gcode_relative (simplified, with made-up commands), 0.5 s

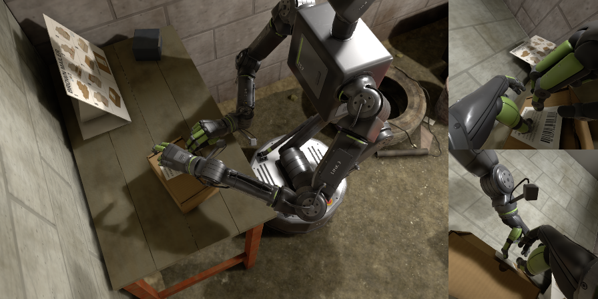R 516 24 916, 90 15 -42, 40 15 91, 21, tips 13 31 123, 24 67 125, 6 67 125, -10 41 66, -21 39 59. L 605 20 907, 34 -42 -84, -55 64 -54, 65, tips 11 -9 122, 24 -89 126, 6 -89 125, -10 -40 66, -22 -39 60. Base. Camera 614 639 1995, -16 -46 -87, -93 36 -2

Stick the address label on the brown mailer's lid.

T1 G91 G1 X-5.8 Y-2.9 Z0.1 A0.0 B0.0 C0.0 S25.3
T1 M100 (thumb) 1.3 -4.8 1.2
T2 G91 G1 X0.3 Y0.6 Z-2.3 A0.0 B0.0 C0.0 S77.5
T2 M100 (thumb) 3.8 -2.7 0.0
